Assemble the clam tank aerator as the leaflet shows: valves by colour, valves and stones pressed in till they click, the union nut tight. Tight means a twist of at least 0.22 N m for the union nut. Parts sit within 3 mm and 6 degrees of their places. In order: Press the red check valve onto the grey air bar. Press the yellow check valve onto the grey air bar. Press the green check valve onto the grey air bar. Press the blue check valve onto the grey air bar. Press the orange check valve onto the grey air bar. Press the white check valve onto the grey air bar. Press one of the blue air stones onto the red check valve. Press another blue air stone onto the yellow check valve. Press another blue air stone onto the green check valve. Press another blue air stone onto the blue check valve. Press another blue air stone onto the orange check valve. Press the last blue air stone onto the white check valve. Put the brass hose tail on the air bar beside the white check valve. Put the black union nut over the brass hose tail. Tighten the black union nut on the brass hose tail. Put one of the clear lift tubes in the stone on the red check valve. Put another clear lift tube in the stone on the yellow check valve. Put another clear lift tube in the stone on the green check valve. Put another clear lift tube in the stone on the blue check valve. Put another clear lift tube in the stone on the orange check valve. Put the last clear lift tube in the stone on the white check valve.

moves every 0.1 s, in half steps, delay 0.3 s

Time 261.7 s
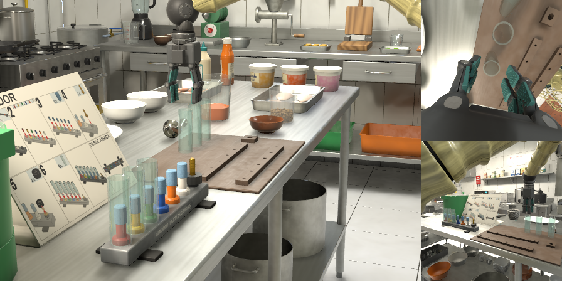C513 R480582724500600500595500468055e592486745

R501498496
hold
hold
hold
R501518498
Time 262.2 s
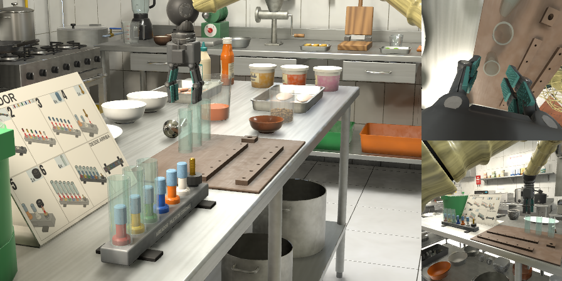C513 R480582724500600500595500468055e592486745

R501538498
R500548500
R500546500e488522507
R501534498
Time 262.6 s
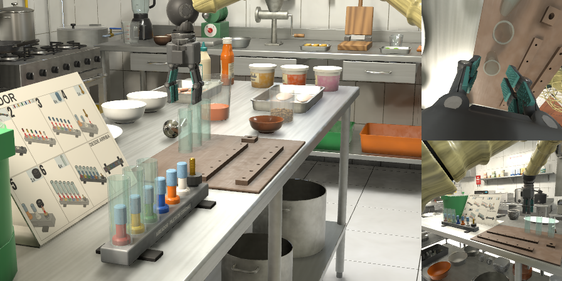C513 R480583723500600500595500468055e591486745

R501520498500500500460
R501508498500500500460
R502500497500500500460
R501496498500500500462
